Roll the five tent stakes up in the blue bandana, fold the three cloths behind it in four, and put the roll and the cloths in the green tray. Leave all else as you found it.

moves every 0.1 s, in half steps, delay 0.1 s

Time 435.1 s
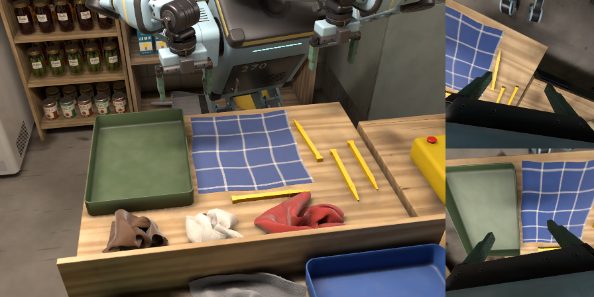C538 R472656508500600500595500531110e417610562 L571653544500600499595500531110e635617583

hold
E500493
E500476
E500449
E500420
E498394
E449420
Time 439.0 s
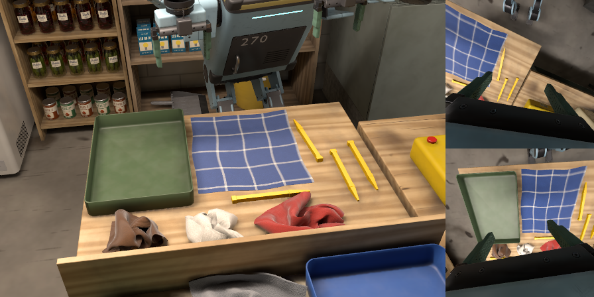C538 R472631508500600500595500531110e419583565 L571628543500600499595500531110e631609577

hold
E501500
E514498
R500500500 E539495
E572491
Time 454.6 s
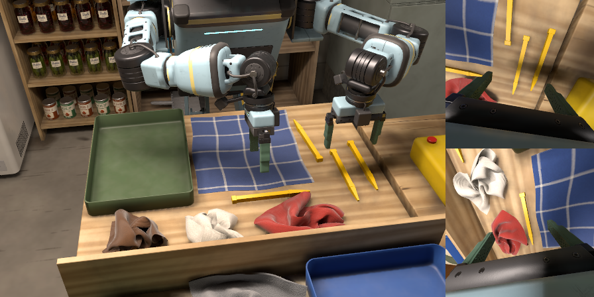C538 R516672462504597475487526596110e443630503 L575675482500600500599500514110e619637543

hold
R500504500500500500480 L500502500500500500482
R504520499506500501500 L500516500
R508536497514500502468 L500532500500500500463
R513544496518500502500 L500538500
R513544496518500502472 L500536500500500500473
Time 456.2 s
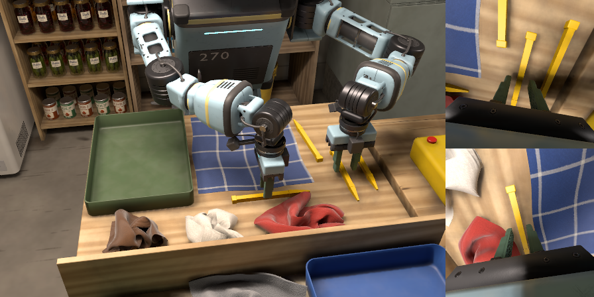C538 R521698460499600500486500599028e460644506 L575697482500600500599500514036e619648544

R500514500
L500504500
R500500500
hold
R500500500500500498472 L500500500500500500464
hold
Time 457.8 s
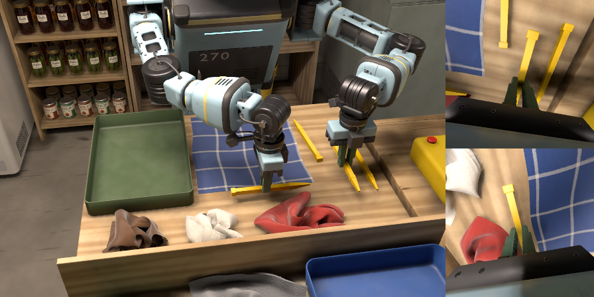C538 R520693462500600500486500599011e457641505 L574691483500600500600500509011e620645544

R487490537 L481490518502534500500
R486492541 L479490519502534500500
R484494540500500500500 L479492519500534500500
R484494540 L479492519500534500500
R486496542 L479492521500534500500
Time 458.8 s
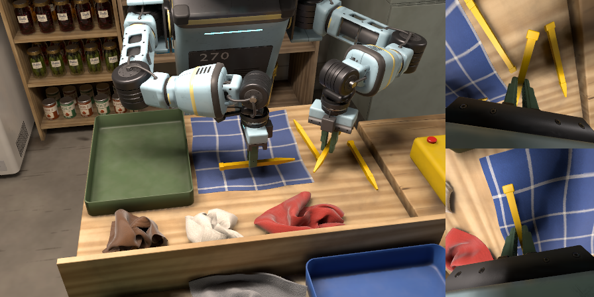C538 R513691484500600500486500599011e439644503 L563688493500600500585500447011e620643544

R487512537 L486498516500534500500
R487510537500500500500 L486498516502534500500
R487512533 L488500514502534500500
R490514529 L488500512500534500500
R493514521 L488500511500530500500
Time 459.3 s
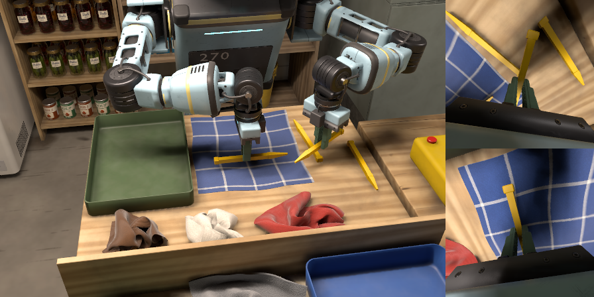C538 R510694492500600500486500599011e434645503 L560687497500600500566500425011e620644544

R496512512 L489500509500524500500
R499514504 L491500509500522500500
R500514500 L493500507500522500500
R500514500 L491500507500524500500
R500514500 L491500505500522500500
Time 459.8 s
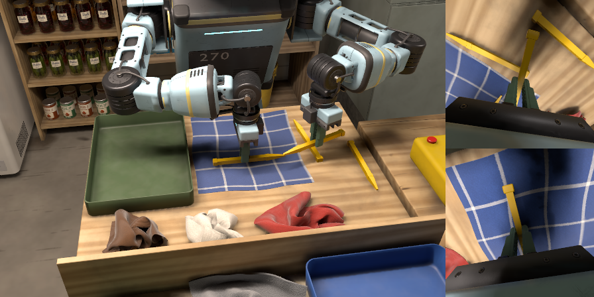C538 R509699495500600500486500599011e433648503 L557687499501600500544500410011e619644543

L495500503500512500500
hold
hold
hold
R500500500500500500513
hold
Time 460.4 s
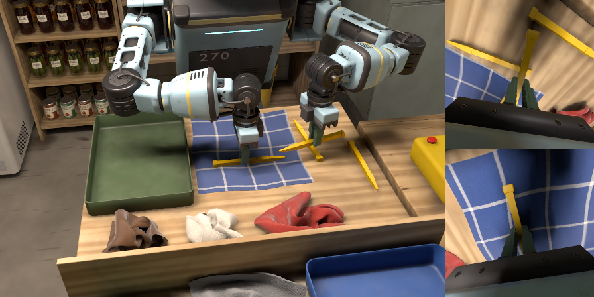C538 R509700495500600500486500599011e433649504 L557687499501600500539500408011e619644543

hold
hold
hold
hold
R500478500
R500456500
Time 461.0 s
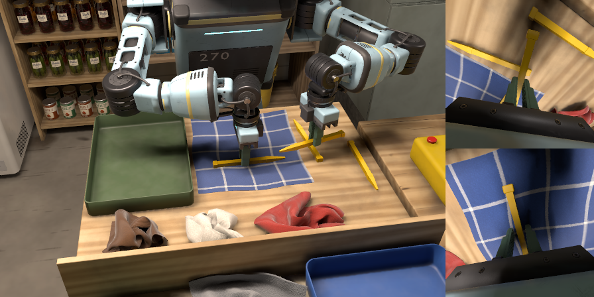C538 R509698495500600500486500599024e433648503 L557687499501600500539500408011e619644543

R497450495 L498500500
R491456493498500500500 L496500501500502500500
R479460477494500499500 L492500503500504500500
R468466465492500499500 L488500502500506500500
R461472458490500499500 L484500502500508500500
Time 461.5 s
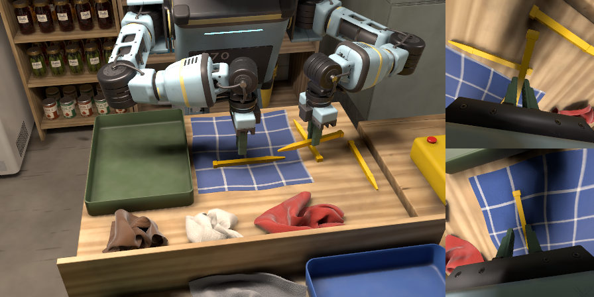C538 R505686490500600496486504599024e429642503 L555687500501600500537500407011e618644542

R458474454488500498500e463476503 L481500503500508500500
R454474451488500498500 L481500503500508500500e493494493
R454474451488500498500 L481500503500508502500
R454476451488500498500 L479498503500508502500
R455480447488500498500 L475500503500508500500
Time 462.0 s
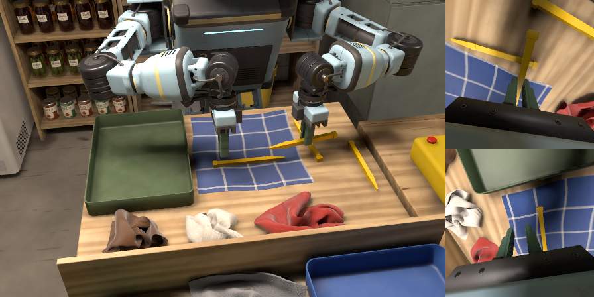C538 R493679477502599485486515598024e418637505 L550688501500600500530500405011e615644540

R453484443488500498500 L468502500500508500500
R452490439488502500503 L460504498500506500500
R451492435486502500500 L454504500500506500500
R453494433486500498500 L450502499500506500500
R453496433486500498500 L448504499500506500500
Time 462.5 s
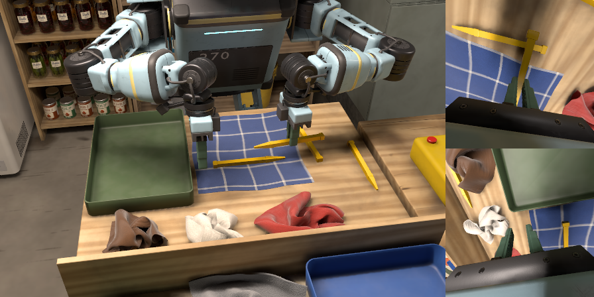C538 R480676460503596473487527595027e410636507 L539688501500600500523500403011e607645534

R451496433486500498500 L448504499500506500500
R451496433486500498500 L450504499500506500500
R451494433486500498500 L450504497500506500500
R453494433486500498503e483496508 L448504497500506500500e459494478
R453494433486500498500 L448502497500506502500
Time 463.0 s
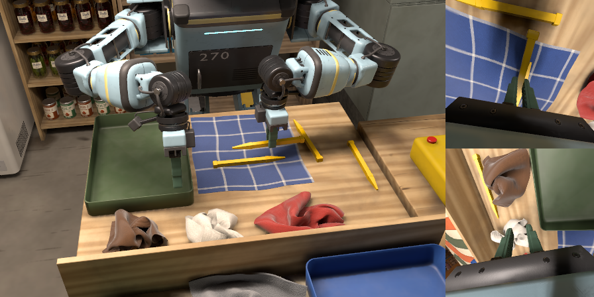C538 R466675441505592461488539591027e404636509 L524689500501600500518500402011e595645528

R456496437486500498500 L454502498498506502500
R458500440486500498500 L460504498498506500500
R465506449490500499500 L472508500500504500500
R474510458492500499500 L484510500
R481512465494500499500 L494510499
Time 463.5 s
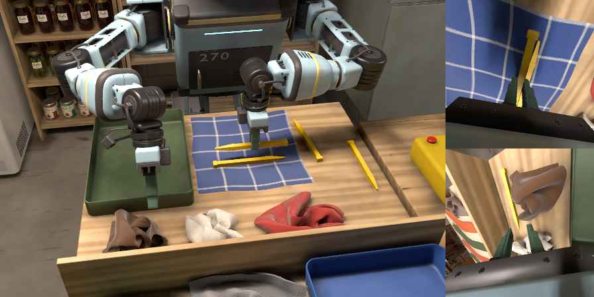C538 R456676426506588452488548587030e403638510 L515691500500600500514500401011e588646525

R482514469496500499500 L500510500
R488510482
R497504494498500500500
hold
L500500500
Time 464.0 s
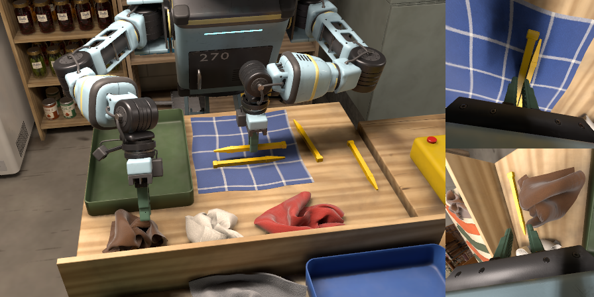C538 R454678422506586450488550586030e403639510 L515692500500600499514499401011e588646525

hold
L501508496
L501514492
L501516492
L501514496
L500512498
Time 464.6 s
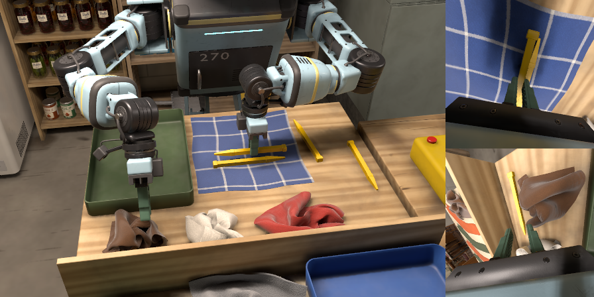C538 R454678422506586450488550586030e403639510 L515695498500600500514500401011e587647525

L500508500
L500504500
L500502500
hold
hold
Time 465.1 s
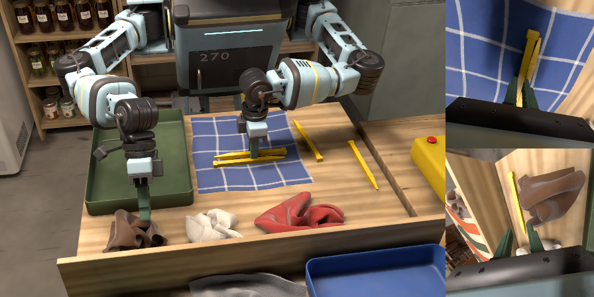C538 R454678422506586450488550586030e403639510 L515697498500600500514499401011e587649525

L500500500500500500511
hold
hold
hold
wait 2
R498512486508500501497 L500486500
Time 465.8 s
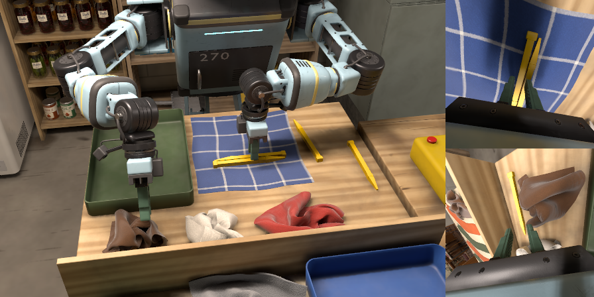C538 R454678422506586450488550586030e403639510 L515697498500600500514500401022e587649525

R498522471516500502494 L500470500
R500526468520500503500 L502466500
R500524474518500502500 L508472503500498500500
R499520482510500501500 L517480506500486500500
R500516488504500501500 L525486510500472500500
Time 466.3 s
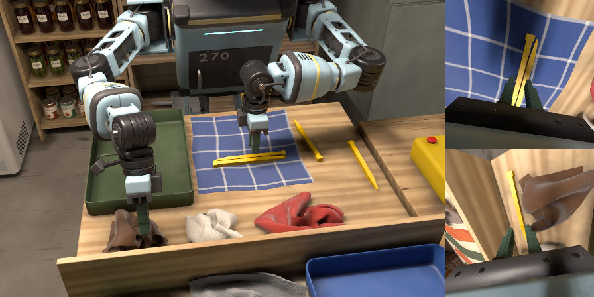C538 R453683416505592462488539591024e416639505 L516691498500600499514499401022e588646525

R501516494 L529492512500466498500
R501514494 L533494513502466498500e533496513
R501512494502500500500 L535496513502466500500e536496515
R501510496 L535496513500466500500e534496515
R501512496 L535496513500466500500
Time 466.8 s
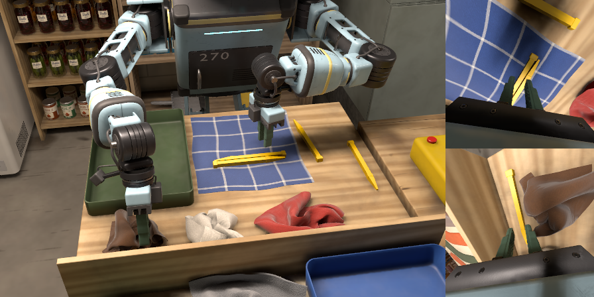C538 R453687413505593464487536592024e422640504 L525688502500600500546500411022e597645528

R501512496 L535494513500466500500
R501512496502500500500 L534494515500466500500
R501512496 L534496515500464500500
R501512496502500500500 L533498513500466498500
R501512496 L533498513502466498500
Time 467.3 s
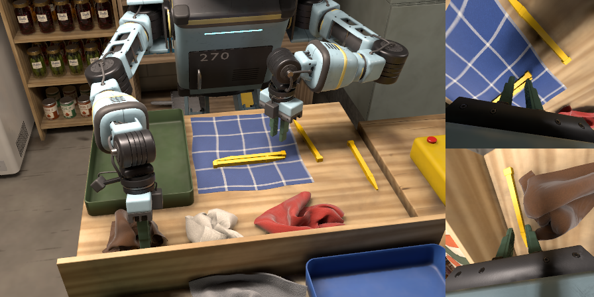C538 R453690412505594465488535593024e425641504 L534687506500600499572499431022e606645533

R500510498 L531500512502466500500
R500508498 L529502512500466500503
R500506498 L525504511500466500500
R500506498 L523504511500466500500
R498506498 L525504511500466500500
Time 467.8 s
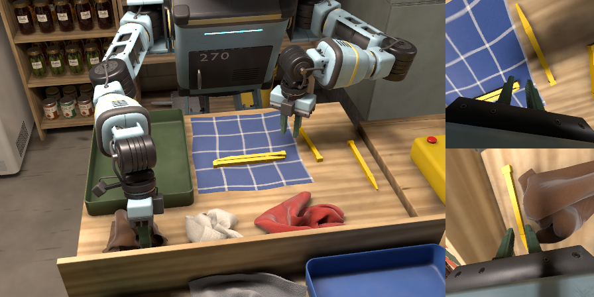C538 R453693412504594466487535593024e426642503 L542687509500600500590500457025e613646538

R500506498 L525504511500468498503e522496517
R500506498 L525504511500468498500e520496517
R500506498 L523504511500466500500e522500519
R500506498 L523506511500466500500e522502519
R500506498 L525506511500466500503
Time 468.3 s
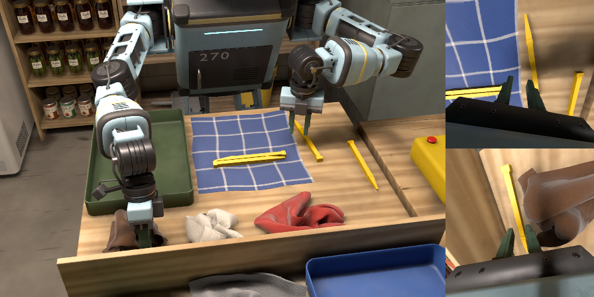C538 R453694411504594466487535593024e428643503 L549688512500600500599500488028e619646543

R500506498 L525504511500466500500
R500504498 L525504511500466500500
R500506498 L521506511502466500500
R500506498 L519504509502470500500
L513502506500482500500
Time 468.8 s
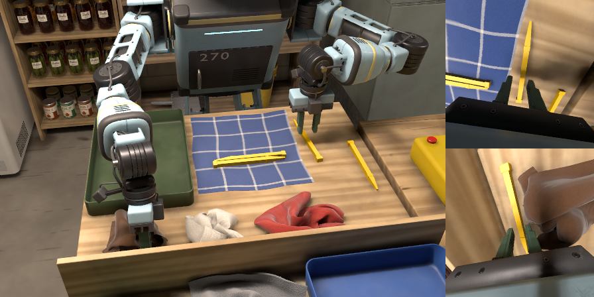C538 R453696411504594466487535593024e429643503 L554690515500600500599500517031e623646548

L508502503
hold
hold
hold
R500504498 L500512500
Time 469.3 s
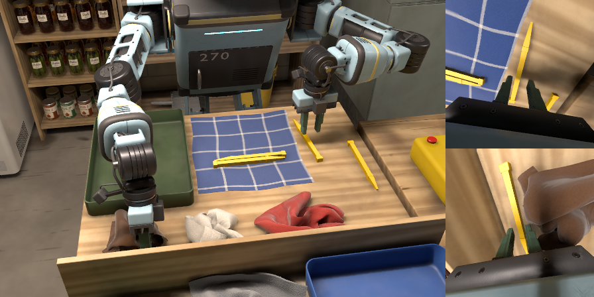C538 R453696410504594466487535593024e429643503 L556690516500600500597500525031e625647550

R500508498 L498524502
R502510498 L498530502
R500510498 L498528500
R500510498 L500528500
R498508498 L500528500500502500500
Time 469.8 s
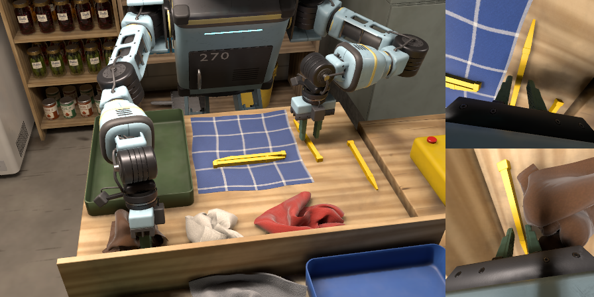C538 R454699410504594466487535593024e431644503 L556697516500600500597500525031e624650550

R500504498 L500518500
hold
R500500500
hold
R500500500500500500492 L500500500500500500490
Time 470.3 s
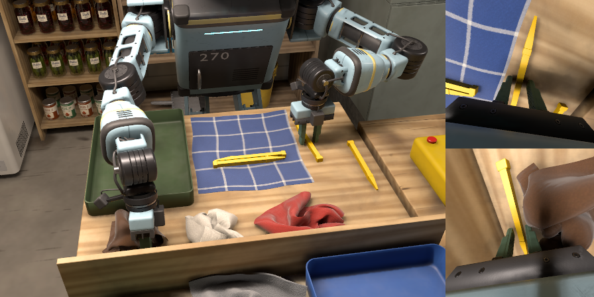C538 R453699410504594465488535593024e432644503 L556700516500600500597500524031e624652550

hold
hold
R500502500
R500502500500500500493 L500500500500500500490
hold
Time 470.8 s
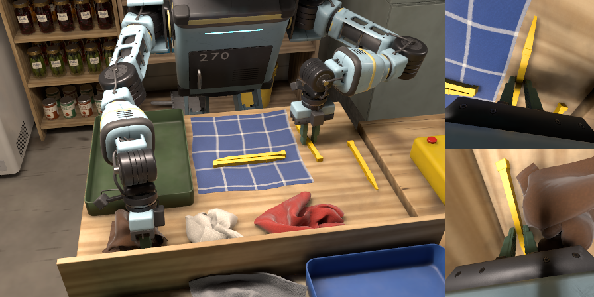C538 R453699410504594465488535593012e432645503 L556700516500600500597500524011e624652550

L500500500500500500497
hold
R500502500502500500494 L500500500500500500494
L500500500500500500494
R500502500500500500500 L500500500500500500494
hold
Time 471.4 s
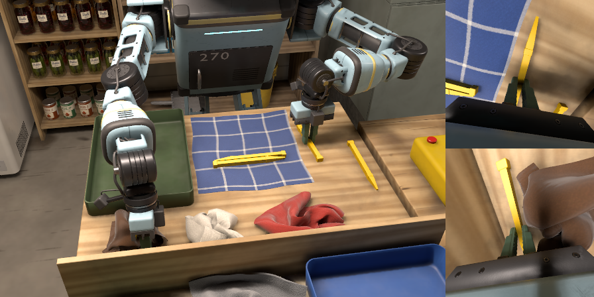C538 R454699410504594466487534593012e433644503 L556700516500600500597500524011e624652550

hold
R498490502 L500488500
R497480504 L500478500
R499472506 L500472500
R499472508 L500472500e501480496
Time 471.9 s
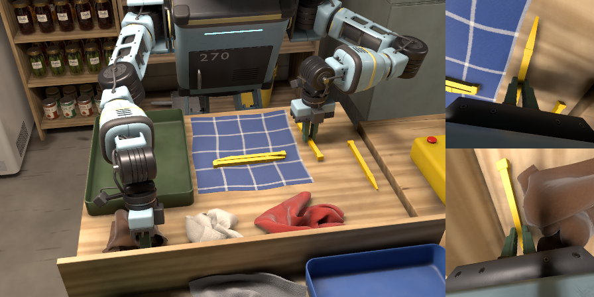C538 R453697410504594466487534593012e430643503 L556697516500600500597500524011e624650550

R499472506 L496474497
R499474506 L494478497500502500500
R499476508 L487484494500514500500
R501476510e480484501 L479490493500526500500
R501478510 L473492490500532500500
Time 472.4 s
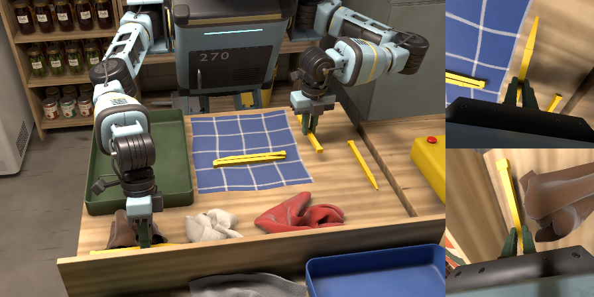C538 R453690412504594466487534593012e425640504 L554691515500600500599500517011e622647547

R499478510 L471494490500534500500
R501478510 L469496490500534500500
R501478510 L469496490500534500500
R503480510 L469496488500534500500
R501480510 L469496490500532500500
